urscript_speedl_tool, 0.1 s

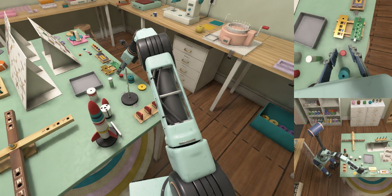R -174 539 751, -50 84 21, 39 1 92, 46. Base. Camera 597, 0 74 68, 100 0 0

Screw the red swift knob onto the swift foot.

speedl(in_tool([-0.008, -0.003, 0.010, 0.00, 0.00, 0.00]), a=5)
rq_move(170)
set_base([0.000, 0.000, 0.00])
